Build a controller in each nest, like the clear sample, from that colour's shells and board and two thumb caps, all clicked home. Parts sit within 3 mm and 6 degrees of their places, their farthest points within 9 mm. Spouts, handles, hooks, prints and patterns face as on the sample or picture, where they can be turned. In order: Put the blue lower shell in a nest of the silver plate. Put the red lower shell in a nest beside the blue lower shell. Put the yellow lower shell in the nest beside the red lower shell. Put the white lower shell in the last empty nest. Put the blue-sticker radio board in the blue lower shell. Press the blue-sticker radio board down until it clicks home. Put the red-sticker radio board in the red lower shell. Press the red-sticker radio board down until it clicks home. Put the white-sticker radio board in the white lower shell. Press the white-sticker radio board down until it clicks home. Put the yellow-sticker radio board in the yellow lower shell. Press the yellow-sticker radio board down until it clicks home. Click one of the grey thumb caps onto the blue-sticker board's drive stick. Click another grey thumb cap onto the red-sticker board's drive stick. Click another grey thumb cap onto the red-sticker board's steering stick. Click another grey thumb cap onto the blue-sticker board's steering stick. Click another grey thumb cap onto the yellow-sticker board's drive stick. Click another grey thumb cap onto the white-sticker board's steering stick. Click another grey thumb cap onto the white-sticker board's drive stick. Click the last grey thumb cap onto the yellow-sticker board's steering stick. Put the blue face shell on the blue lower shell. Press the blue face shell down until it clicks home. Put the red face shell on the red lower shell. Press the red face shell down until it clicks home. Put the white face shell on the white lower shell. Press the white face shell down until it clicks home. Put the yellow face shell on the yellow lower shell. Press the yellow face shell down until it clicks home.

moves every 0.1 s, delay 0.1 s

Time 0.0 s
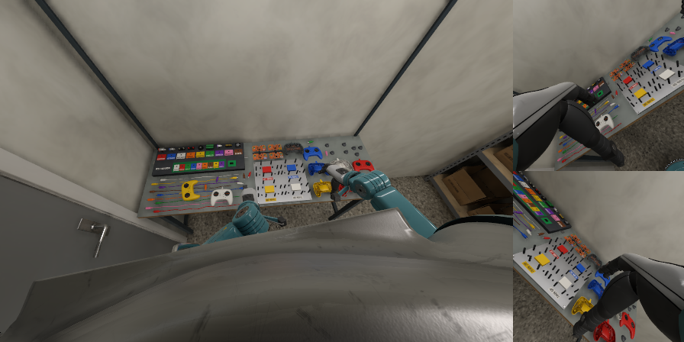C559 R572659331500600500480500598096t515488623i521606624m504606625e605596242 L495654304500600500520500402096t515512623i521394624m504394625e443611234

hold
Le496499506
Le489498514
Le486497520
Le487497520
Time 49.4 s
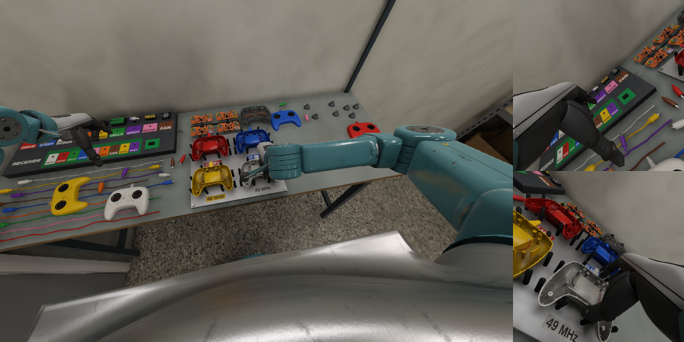C559 R505622328497600501486498599038t515512624i516586626m506544563e584573309 L390598329500600501520501402072t515512623i515395624m506455582e377572238

Lm500501494
hold
Lm500500497
hold
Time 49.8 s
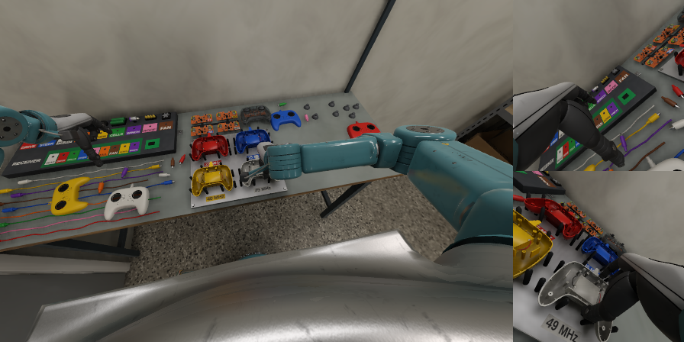C559 R505622328497600501486498599038t515512624i516586626m506544563e584573309 L390598329500600501520501402072t515512623i515395624m506457574e377572238

hold
Rt501506500i500493500 L506501505t500497501i500508502
Rt500502500i500498500 L513503511t500492502i500514502
Rt500499500i500501500 L522505519t500489501i500516497
Rt500499500i500501500 L529506525500499500500t500488501i500512494
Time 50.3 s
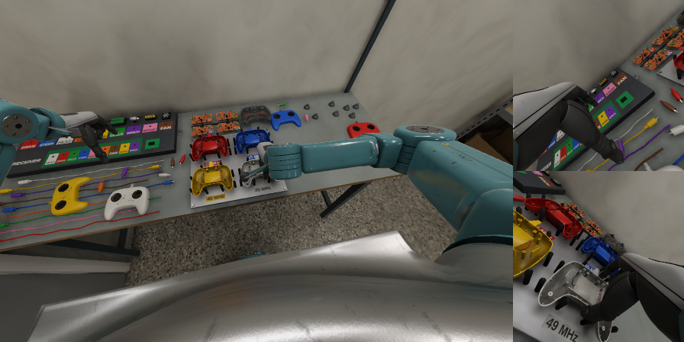C559 R505622328497600501486498599040t515511624i515587626m506544563e584573309 L395599334500600500520500402057t515505625i515409625m506457574e380574243

R500500501t500498500i500501500 L535507529t500490498i500510487
R500498501t500498500i500502500 L538507531500499500500t500491493i501510485
R500491500t500493500i500506500m500500502 L538508532500499500500t500489486i500503493
R501483500t500489500i500509500m500499506e501490505 L538508532500499500500t500490484i500503495
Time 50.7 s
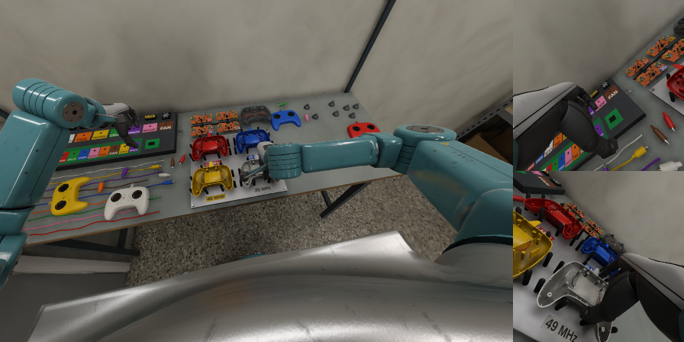C559 R505621328497600501486498599045t515508624i515591626m506544563e584572309 L410602347500600500522500402037t516491618i516422610m506457574e391579259

R506475503m500498507e506484506 L539508532500499500500t500492493i500502499
R512471508i500502500m500499507 L539507532500498500500t500487500i502515493m500500498
R524474515500499500500i500498500m500500505 L539507532t500498497i500501499m501500500
R536480522499498499500m500501504 L538508532501499500500t501491494i501507497m500500499
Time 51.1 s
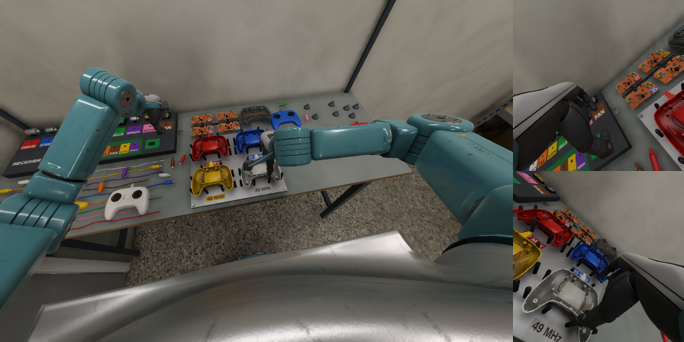C559 R509611330497600502486498599056t515499624i515597626m506543571e586567311 L425605359500600499524499403021t516480611i517430606m506457574e401579270

R542486526 L538512531501499500500t500504496i499493502m500500501
R543490527500499499500 L536516530
R544492527500498499500e537478480 L528523524501499500500
R544492527e534478479 L519529516
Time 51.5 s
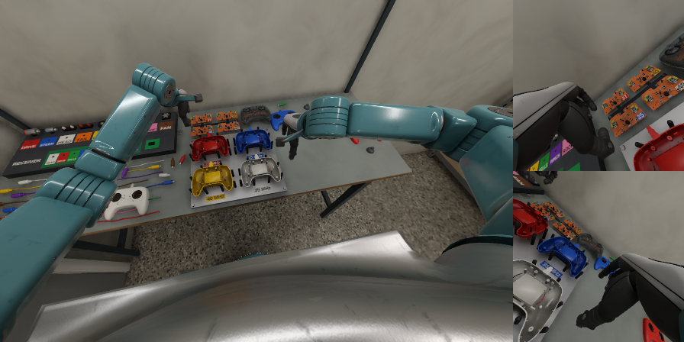C559 R527606341498600501483499599056t515499624i515595626m506544574e602559305 L440611372500600499525499403026t516481607i516424608m506457574e417577281

R544492527500499500500 L509528508
R544492527500499500500 L503521503
R544492527500498499500 L500511501
R543492527 L500504500
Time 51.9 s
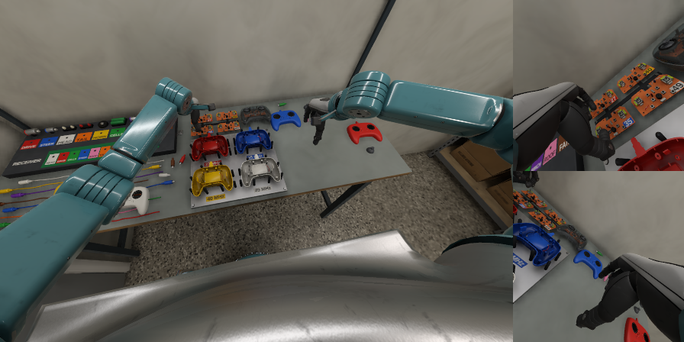C559 R548602355499600500481499598056t515499624i515595626m506544574e617550295 L444621376500600500526500403027t516483607i516423608m506457574e424578283

R541492526500499499500
R538493524
R529495518
R519497512500500500500
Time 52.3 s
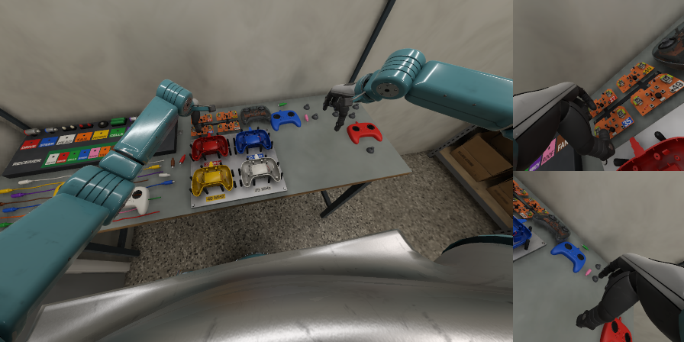C559 R563599365500600500480500598056t515499624i515595626m506544574e621546290 L444622376500600500526500403027t516483607i516423608m506457574e424578283

R510498506
hold
hold
hold
hold
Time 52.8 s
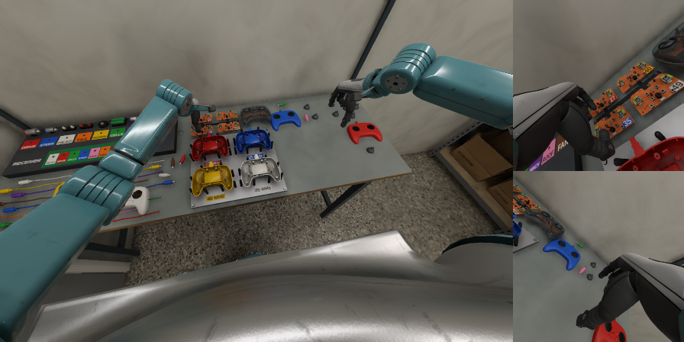C559 R566598366500600500480500598056t515499624i515595626m506544574e622546290 L444622376500600500526500403027t516483607i516423608m506457574e424578283

hold
R500499500 L500499500
Re501500501 Le497502502
Re501503501 L500499500e495506503
Re502507501 Le495510504
Re502509501 Le495512504
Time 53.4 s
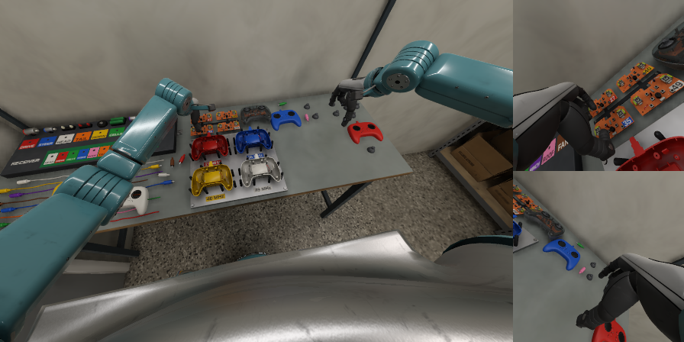C559 R566596365500600500480500598056t515499624i515595626m506544574e623545289 L444619375500600500526500403027t516483607i516423608m506457574e423578283

Re502511502 L500498500e495514505
R500498500e502513502 Le494516506
Re502514502 Le494517507
Re502514503 Le494517508
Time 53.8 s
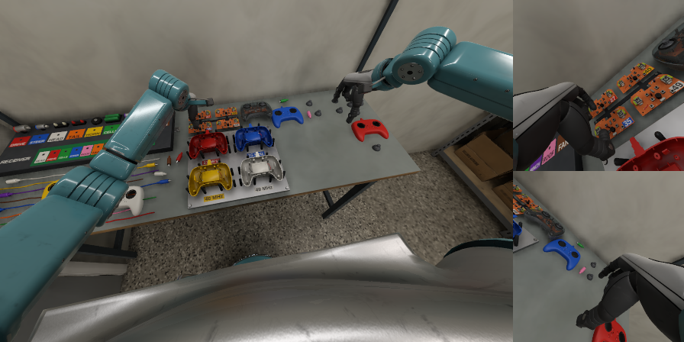C559 R567589363500600500480500598056t515499624i515595626m506544574e624543287 L444612372500600500526500403027t516483607i516423608m506457574e421578282

Re501515503 Le494517508
Re501516503 Le495517509
R500500500e501516504 Le496517509
Re501516504 L500500500e496517509
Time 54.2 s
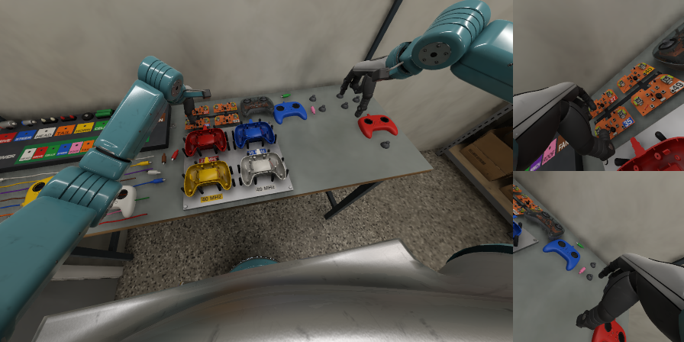C559 R567579359500600500480500598056t515499624i515595626m506544574e625541284 L445603368500600500526500403027t516483607i516423608m506457574e419576282

Re500516505 Le496516510
R500500500e500516505 Le496516510
Re500515505 L500501500e496514510
R500501500e500512504 Le497511508
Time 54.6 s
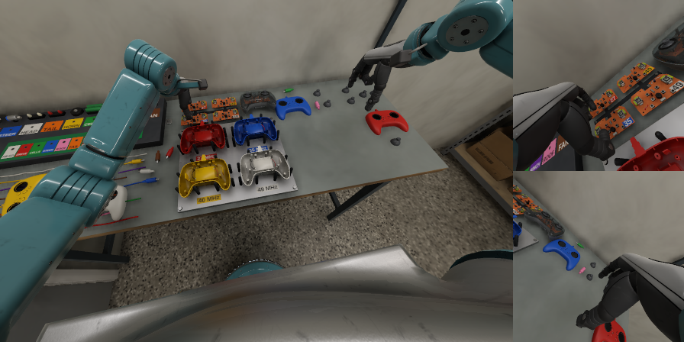C559 R568572355500600500480500598056t515499624i515595626m506544574e626538282 L446595364500600500526500403027t516483607i516423608m506457574e419574281

Re500509504 Le499508507
R500501500e500507503 Le500506505
Re500505502 L500501500
hold
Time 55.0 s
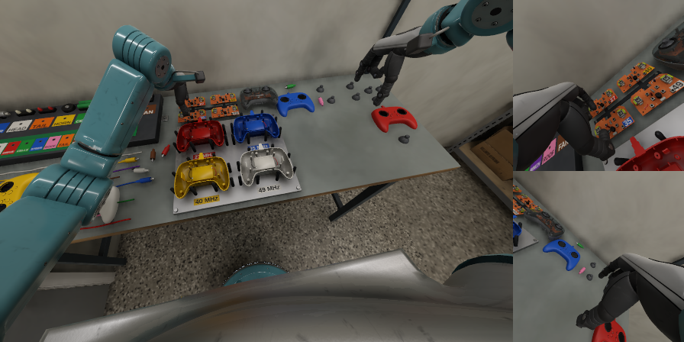C559 R569566352500600500480500598056t515499624i515595626m506544574e627537281 L447589361500600500526500403027t516483607i516423608m506457574e418573281

hold
hold
hold
hold
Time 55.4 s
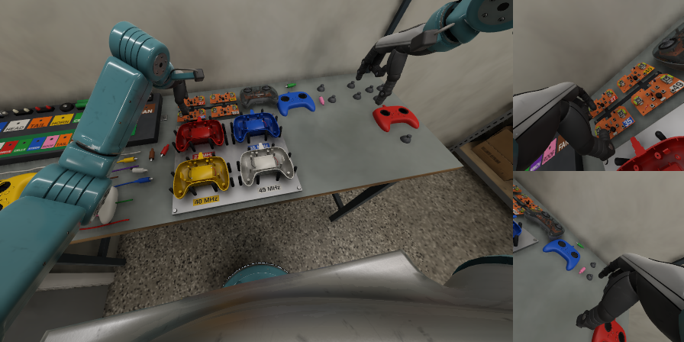C559 R569565352500600500480500598056t515499624i515595626m506544574e627536281 L446588361500600500526500403027t516483607i516423608m506457574e418572281

L500507501500502500500
L500514501500504501500
L499522500
L499525500500502500500
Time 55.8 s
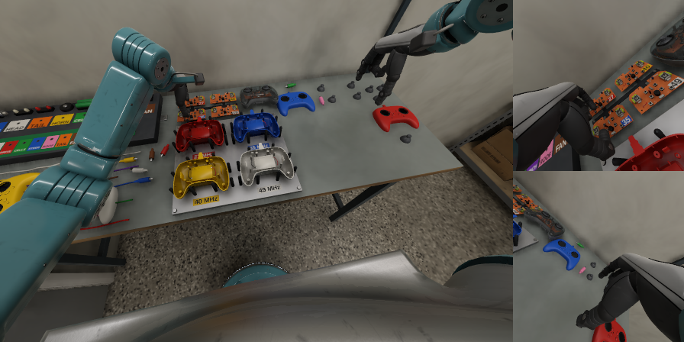C559 R569565352500600500480500598056t515499624i515595626m506544574e627536281 L446592361499600500522500403027t516483607i516423608m506457574e418574279

L500522500
L500514500
L500507500
hold
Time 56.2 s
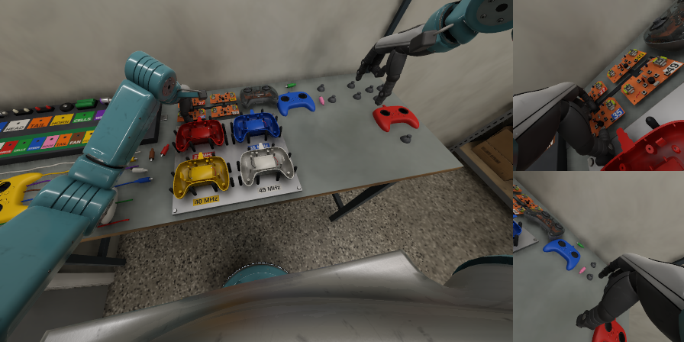C559 R569565352500600500480500598056t515499624i515595626m506544574e627536281 L446600361500600500521500402027t516483607i516423608m506457574e418577277

hold
Lt500497500i500503500
Lt501494500i501505500
Li501505500
Li501505500
